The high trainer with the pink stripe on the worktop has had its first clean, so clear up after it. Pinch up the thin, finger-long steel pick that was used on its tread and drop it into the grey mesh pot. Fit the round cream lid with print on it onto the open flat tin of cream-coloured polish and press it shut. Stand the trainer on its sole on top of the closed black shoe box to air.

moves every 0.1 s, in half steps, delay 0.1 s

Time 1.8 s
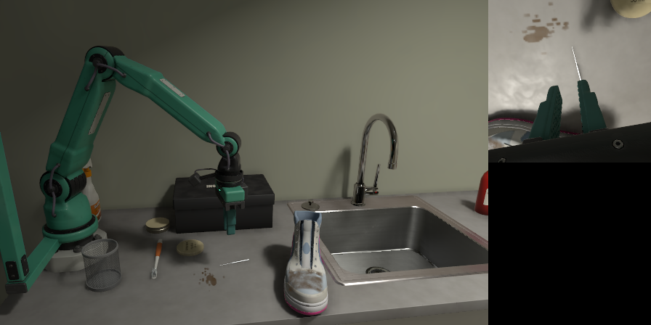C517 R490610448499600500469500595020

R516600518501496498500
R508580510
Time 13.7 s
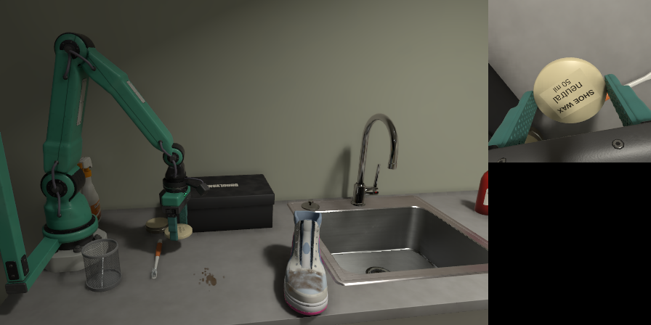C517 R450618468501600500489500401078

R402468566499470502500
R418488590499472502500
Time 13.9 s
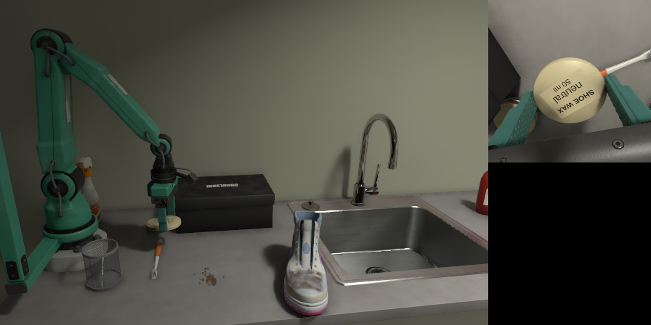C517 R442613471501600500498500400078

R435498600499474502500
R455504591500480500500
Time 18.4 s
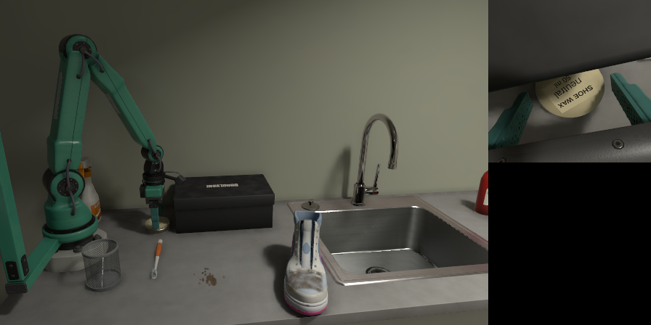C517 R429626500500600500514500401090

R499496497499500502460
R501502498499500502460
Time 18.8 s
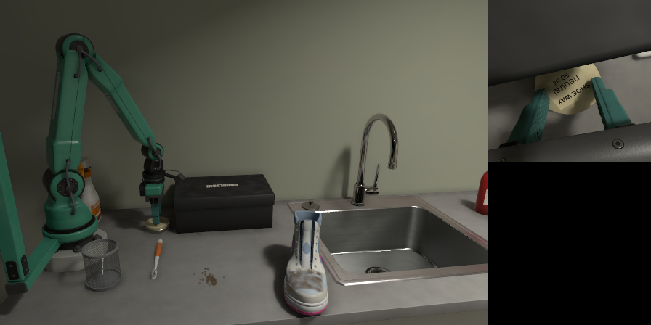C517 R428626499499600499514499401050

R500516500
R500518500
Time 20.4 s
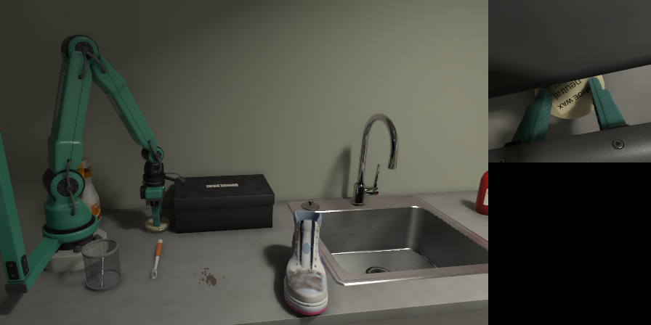C517 R429628499500600500514500401043

R500406500500532500500
R503382499500540500540
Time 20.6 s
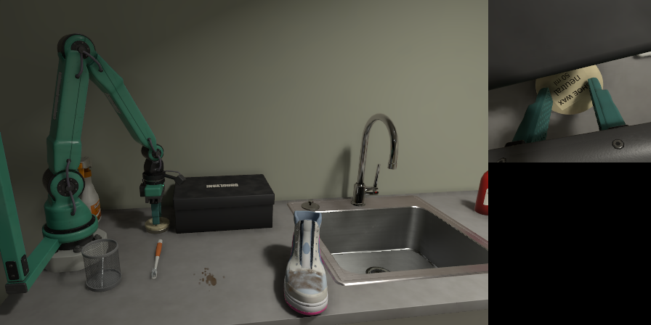C517 R428625499499600499511499401042

R514374493500548500540
R527384484500550500540
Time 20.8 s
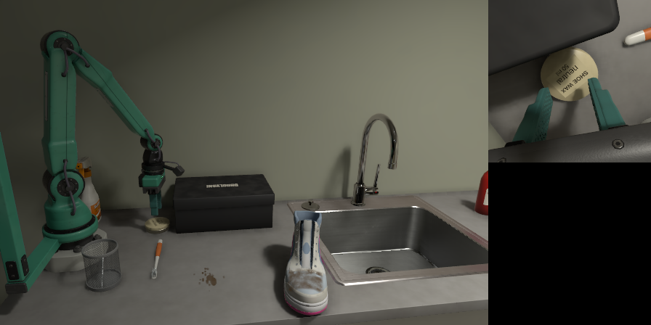C517 R429616499499600500500500400042

R554410467500552500540
R581438451500552500534
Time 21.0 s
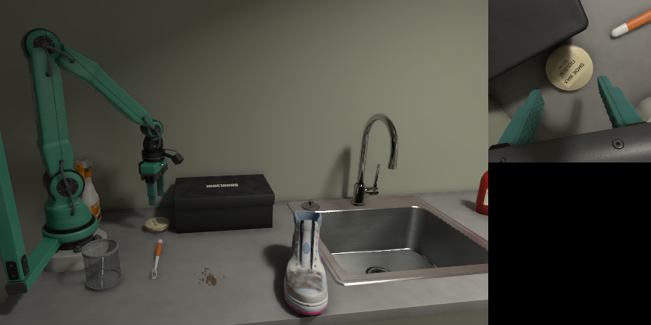C517 R430606498500600500486500401074

R607462438500552500500
R619476431500552500500
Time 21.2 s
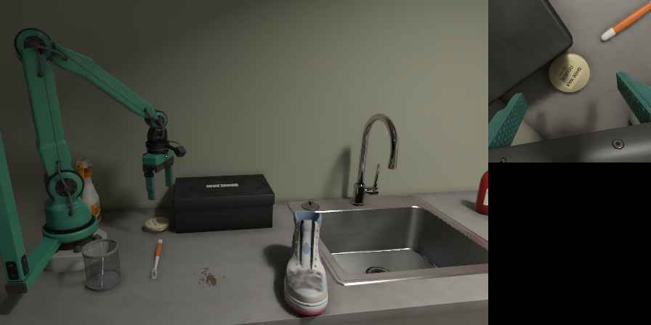C517 R436600495500600500472500404108

R628484426500552500500
R630486425500552500500
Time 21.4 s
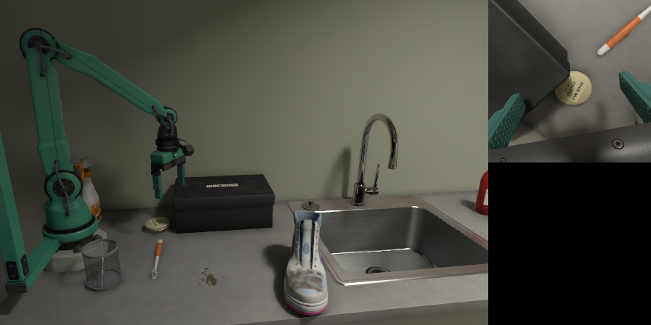C517 R445597490500600500458500409108

R630488425500552500500
R630488425500552500500
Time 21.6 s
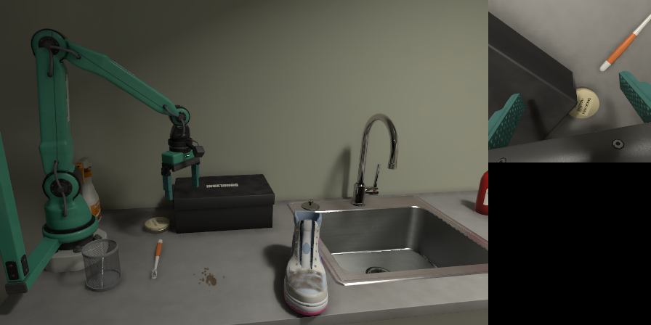C517 R458596483499600500442499418108

R631488423501552498500
R631488423501552498500
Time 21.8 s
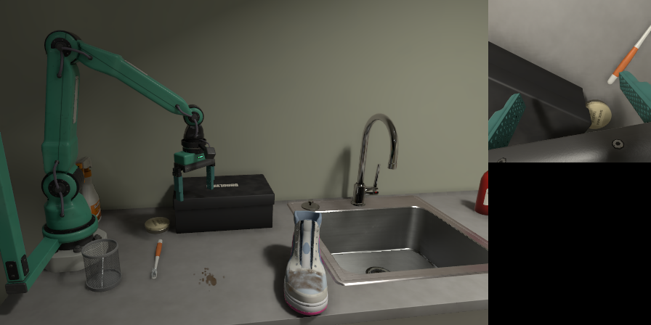C517 R466595478499600500434499425108

R631490423501552498500
R630490425500552500500
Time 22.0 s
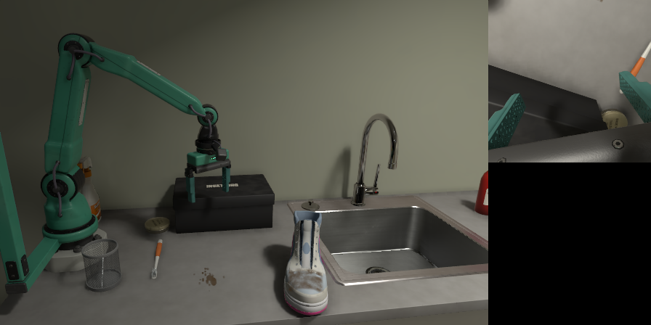C517 R477594472499600500424499435108

R630490425500552500500
R630488425501552498500
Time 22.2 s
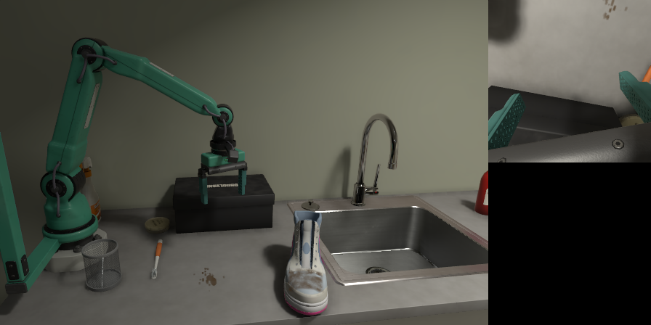C517 R487593466499600500415499447108

R630488425499552497500
R629488427499552497500
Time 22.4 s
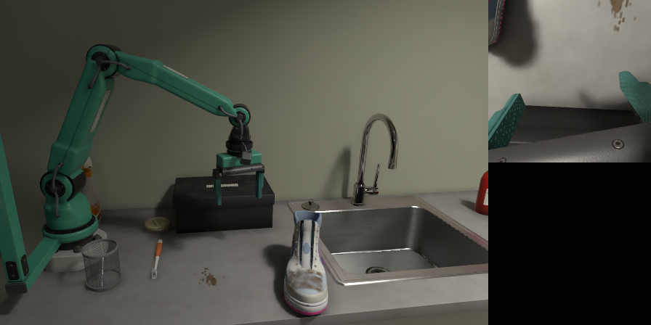C517 R498592460499600500408499460108

R624490429501550498500
R619490431500546500500
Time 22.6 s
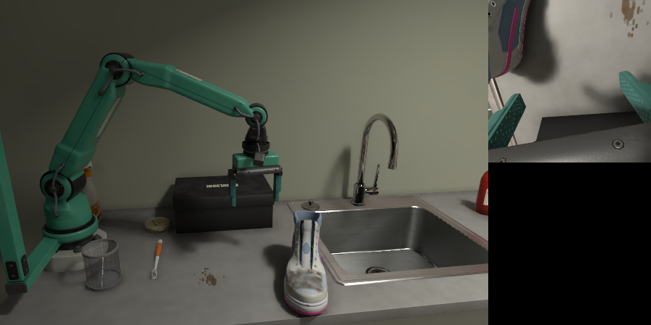C517 R509591454499600500403499474108

R605490437500542500500
R594492446501536498500
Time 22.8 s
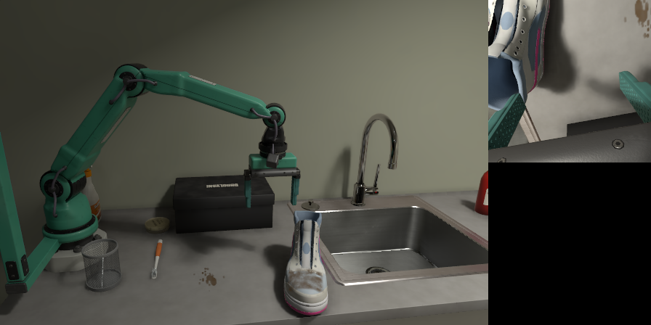C517 R519590449499600500401499488108

R583492452499534497500
R571496459499528497500
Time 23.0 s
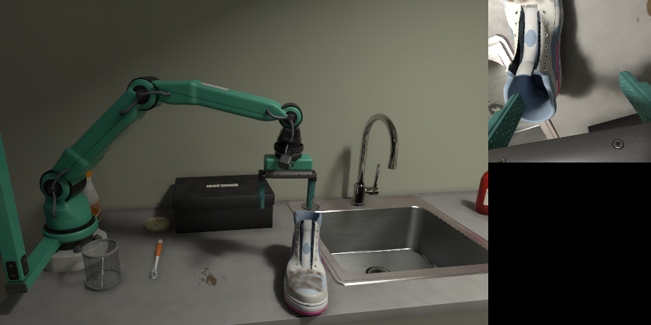C517 R527589444499600500400499499108

R559502465501524498500
R542506475501516498500
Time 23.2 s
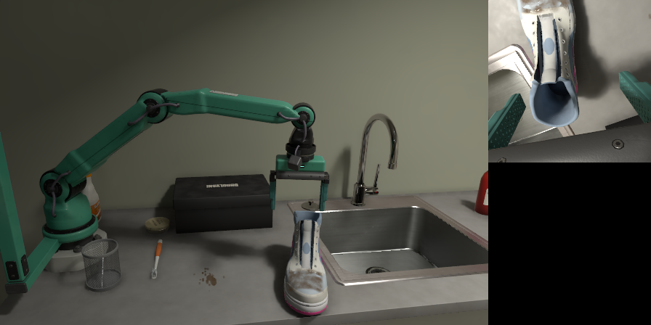C517 R533588441499600500400499508108

R524506486
R511504496500504500500
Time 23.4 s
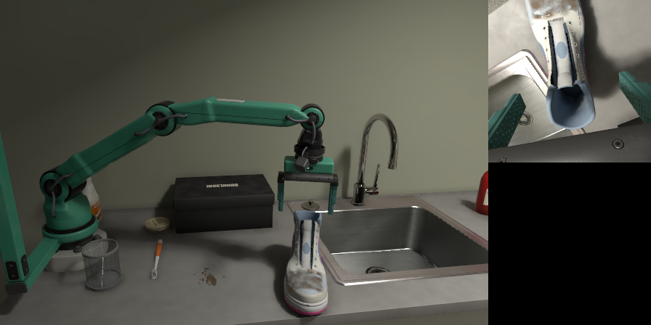C517 R537589438500600500401500514108

hold
R502500501
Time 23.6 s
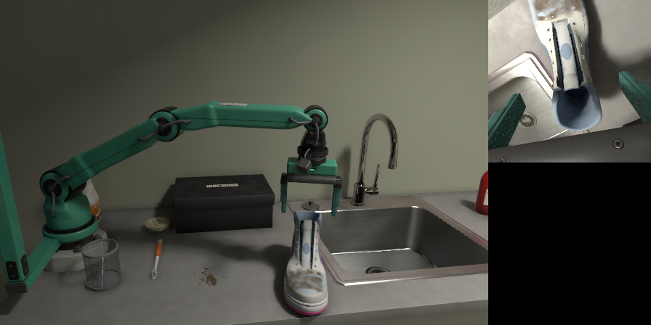C517 R538589438500600500401500515108

hold
hold
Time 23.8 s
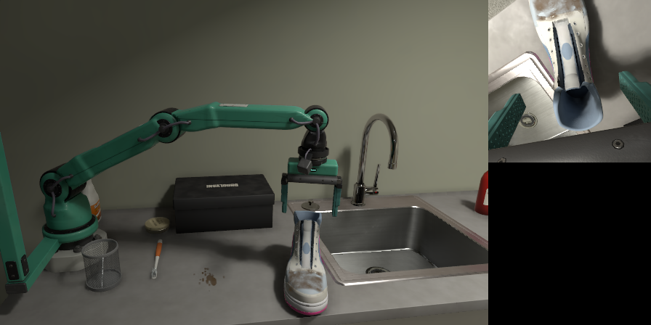C517 R538589438500600500401500515108

R498524499500502500497
R498548499500504500500
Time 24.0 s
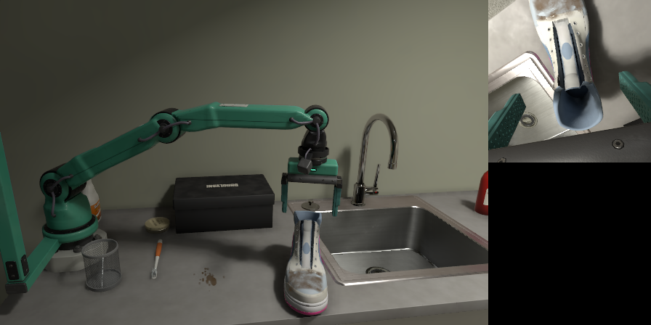C517 R538589438500600500401500515108

R498580499
R499596502500502500493
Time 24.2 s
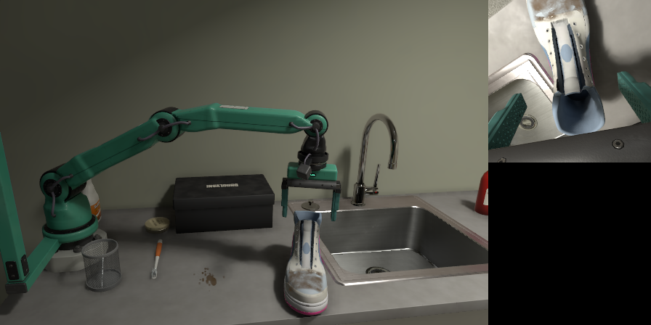C517 R538594438499600500401499516105

R499598502
R499588502
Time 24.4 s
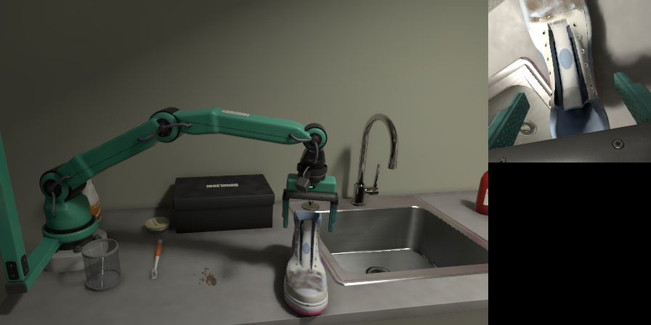C517 R538602438499600500401499517098

R500570500
R500552500
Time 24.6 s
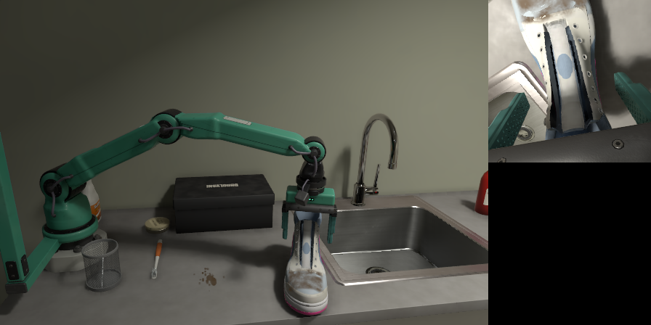C517 R538609438499600500401499517098

R500532500
hold
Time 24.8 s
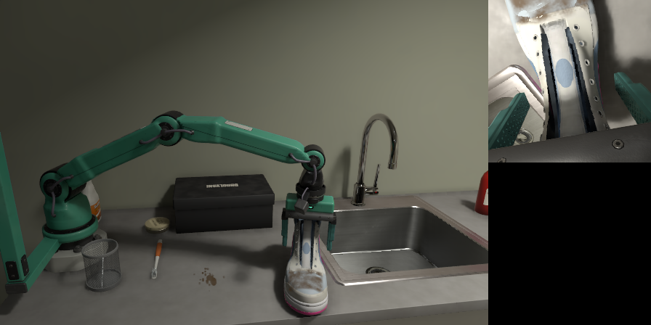C517 R538613438500600500401500517098

hold
R500502500501500498460
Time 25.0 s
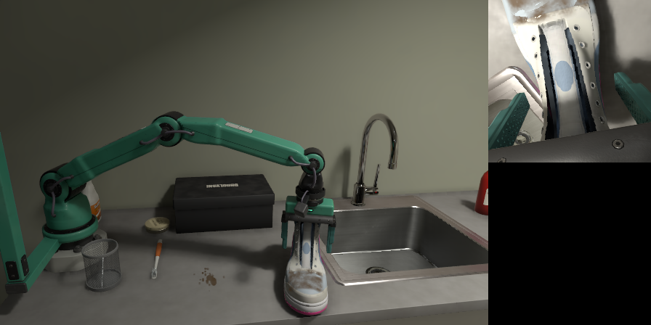C517 R538614438499600500401499517098

R500500500500500500460
R500500500500500500460
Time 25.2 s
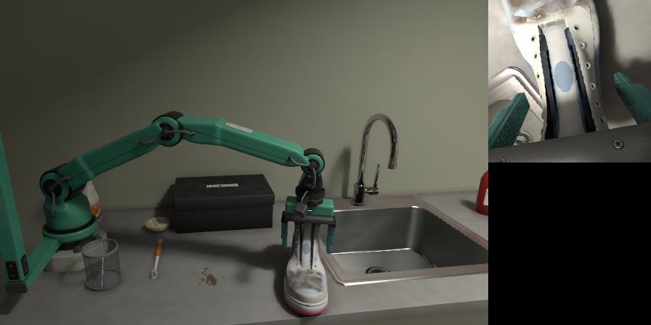C517 R538614438500600500401500517098

R500500500500500500460
R500500500500500500460
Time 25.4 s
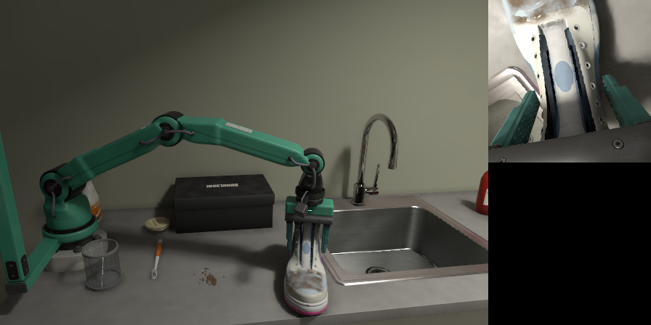C517 R538614438499600500401499517068

R500502500500500500490
R500502500500500500490
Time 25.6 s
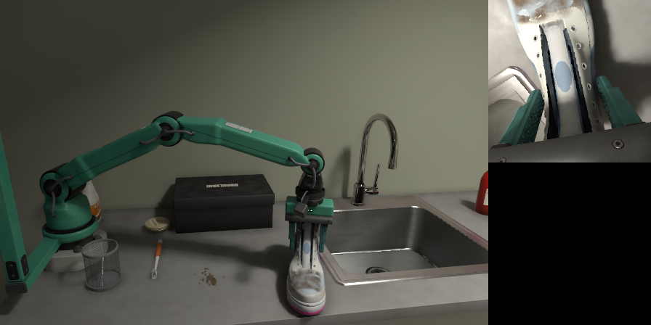C517 R538614438500600500401500517061

R500502500500500500490
R500502500500500500490
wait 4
R498488499
R498472499
R500448500
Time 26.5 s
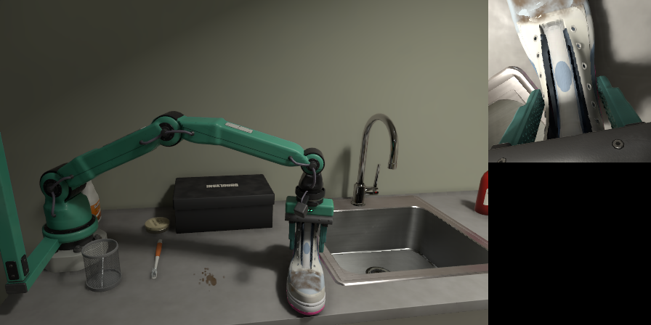C517 R538614438499600500401499517061

R502426501
R498404505
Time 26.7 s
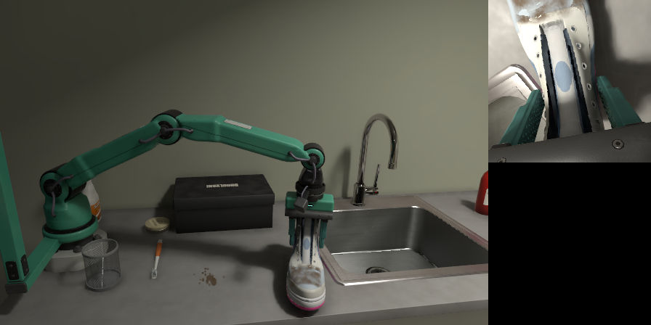C517 R538610438500600500401500517061

R492388512
R487384520
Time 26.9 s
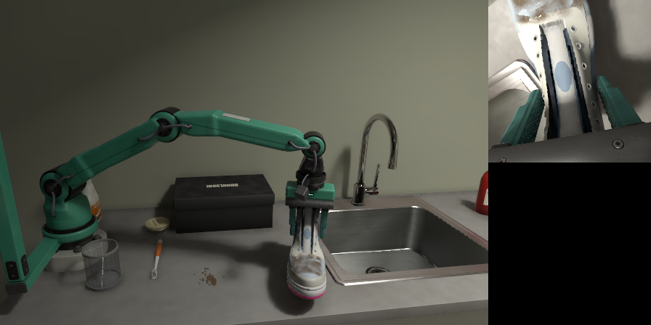C517 R538600438500600500401500517061

R482388525
R483410523
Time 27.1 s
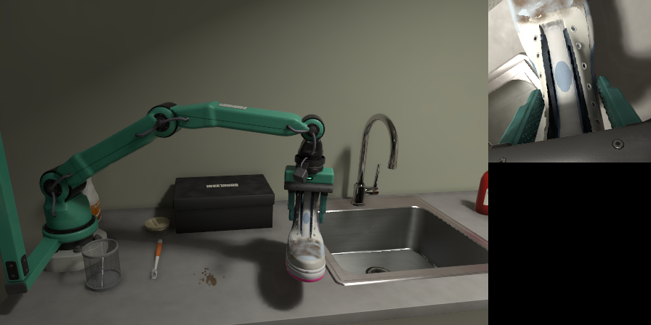C517 R537593440500600500401500517061

R486432518
R492460512
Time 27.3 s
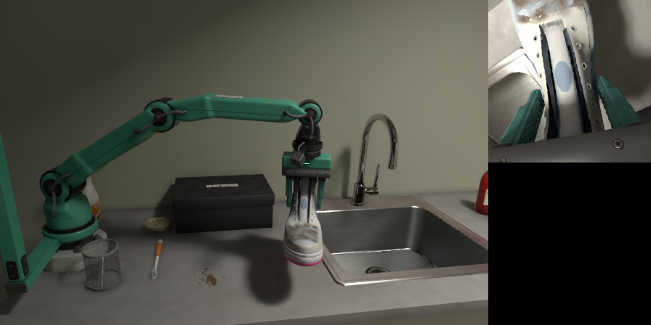C517 R535585442500600500401500517061

hold
hold
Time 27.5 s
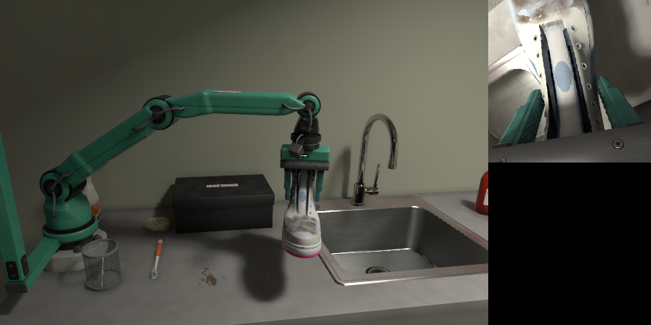C517 R535582443500600500401500517061

hold
hold
R490488513500508500500
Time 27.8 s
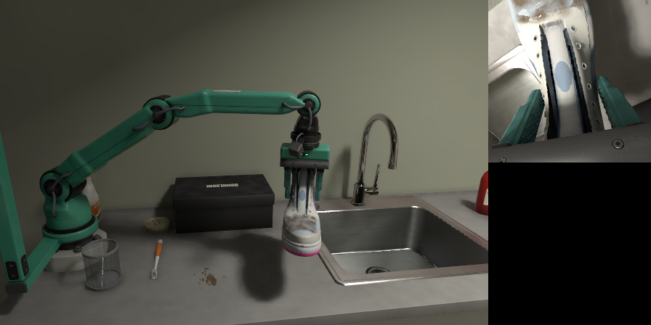C517 R535582443500600500401500517061

R481476529500518500500
R465470554500530500500
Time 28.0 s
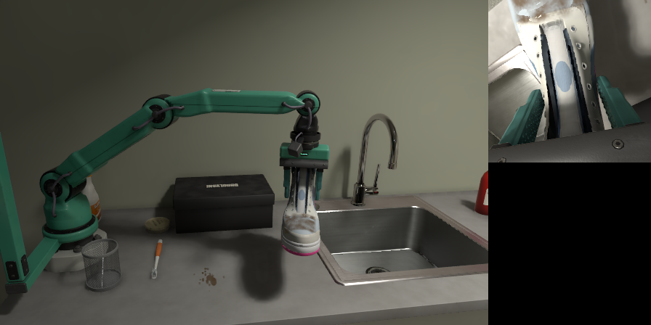C517 R534581444500600500402500519061

R454474574500538500500
R444482591500544500500
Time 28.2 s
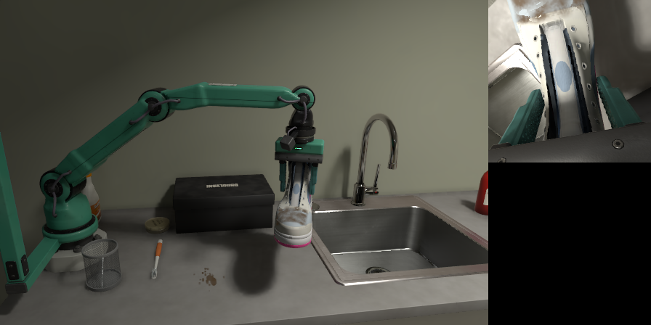C517 R531579448500600500404500528061

R438490599500546500500
R434496602500548500500
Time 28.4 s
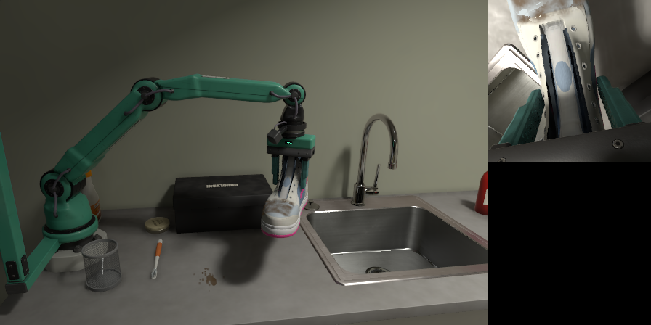C517 R526577456500600500408500540061

R434498604500548500500
R434498604500548500500
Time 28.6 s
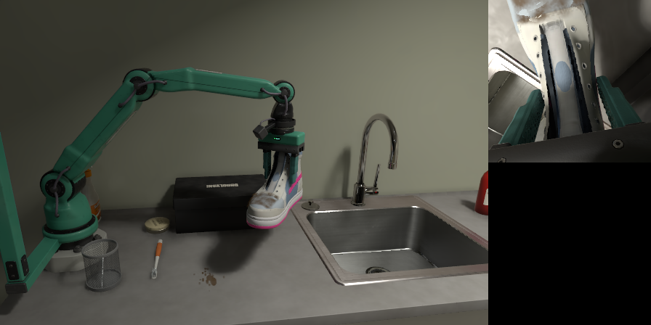C517 R521577464500600500414500552061

R434498604500548500500
R434500604500548500500
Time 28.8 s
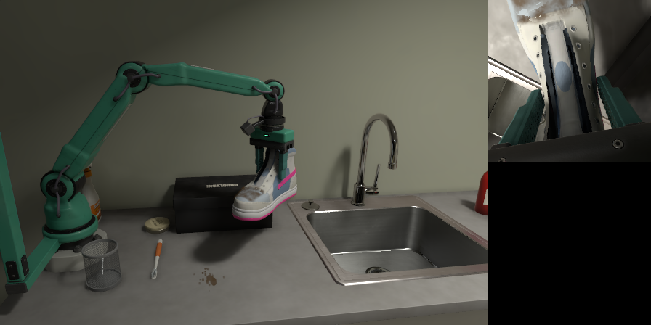C517 R516577472501600500422500563061

R434500604499548502500
R434500604499548502500
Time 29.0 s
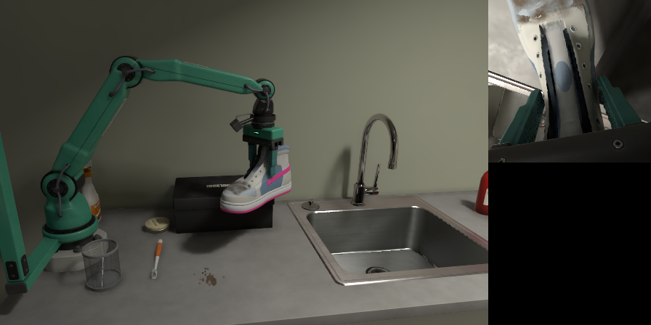C517 R510577481501600500432500573061

R434498604500550500500
R434498604500550500500
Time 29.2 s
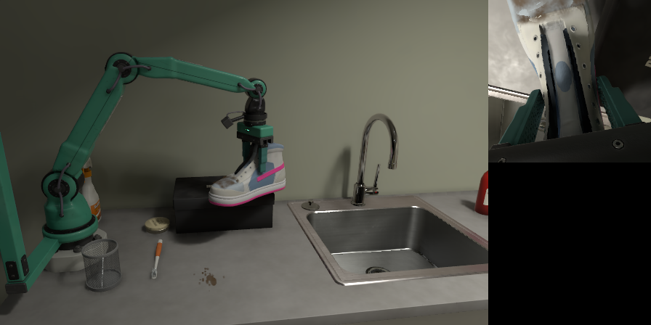C517 R505578489500600500442500582061

R433498606500548500500
R434498604500548500500
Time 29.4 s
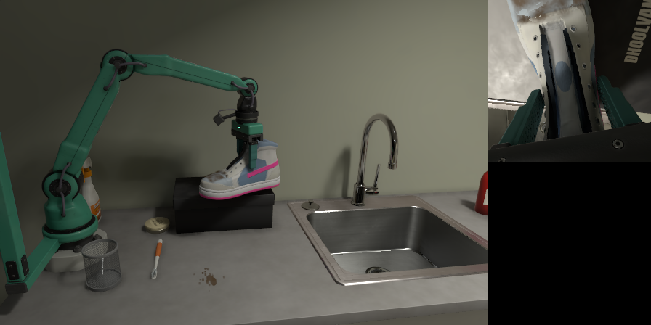C517 R499578498500600500454500589061

R434500602500546500500
R441506592499542502500
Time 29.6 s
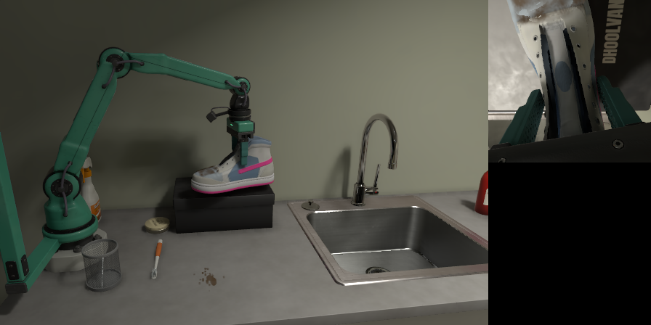C517 R494578506500600500467500594061

R451512579499534502500
R464524556500522500500
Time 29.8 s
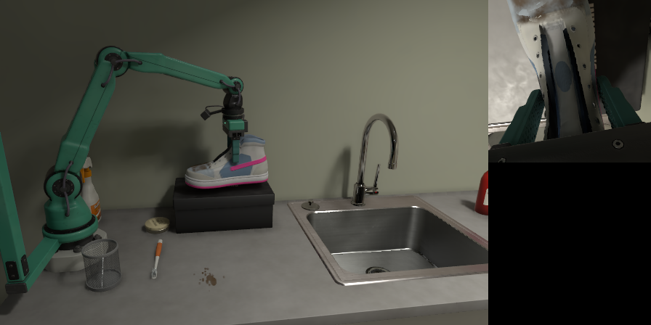C517 R489578514500600500478500598061

R477532536500512500500
R487532518
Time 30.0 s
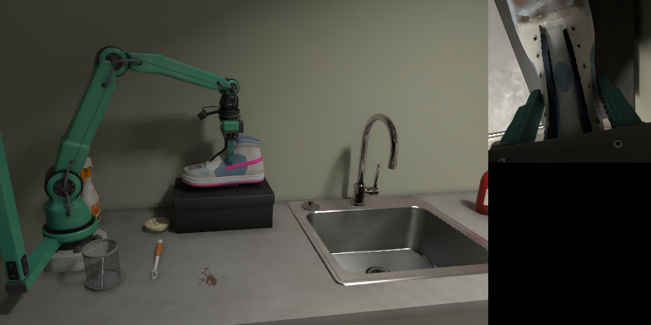C517 R486580519500600500484500599061

R496526509
R498516504
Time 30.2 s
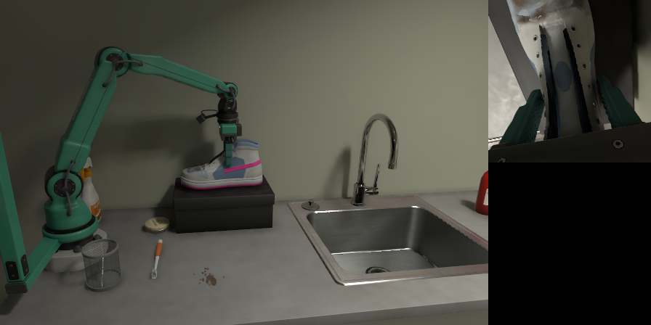C517 R485583520500600500486500599061

hold
hold
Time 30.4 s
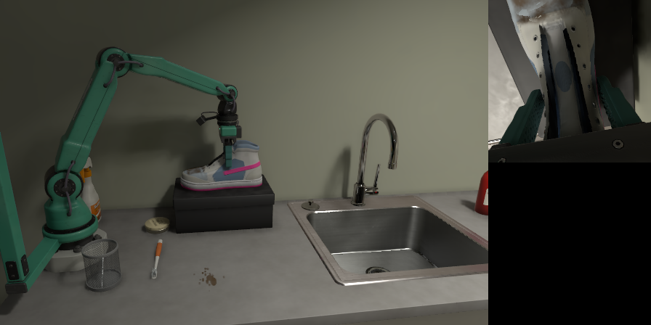C517 R485584520500600500486500599061

hold
R500502500500500500540
hold
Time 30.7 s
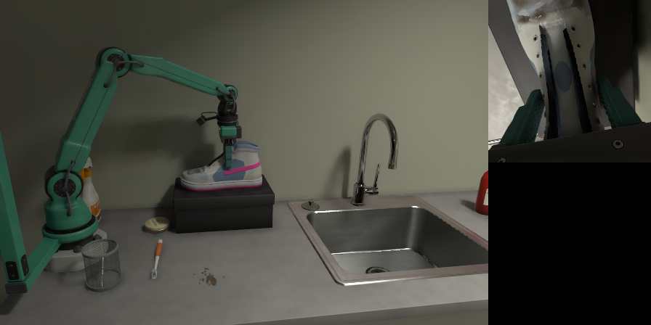C517 R485584520500600500486500599061

hold
hold
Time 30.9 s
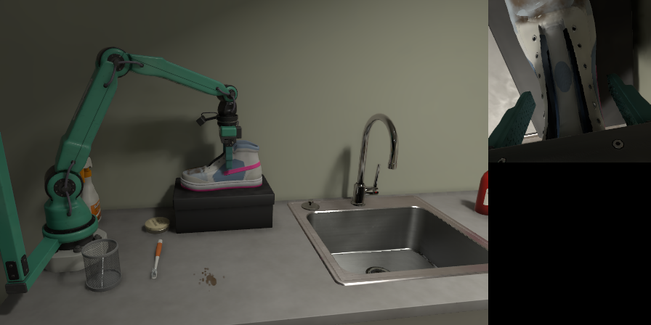C517 R485585520500600500486500599095

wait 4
R500490500
R500472500
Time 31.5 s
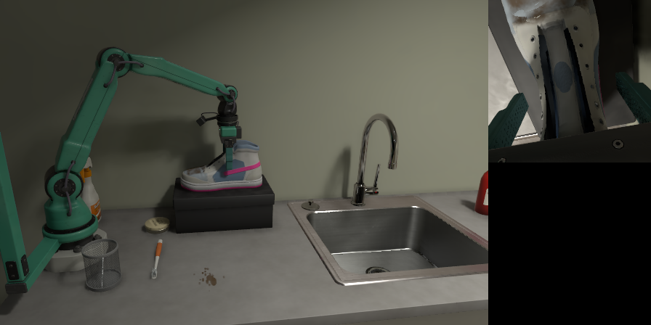C517 R485585520500600500486500599101

R500442500
R500410500
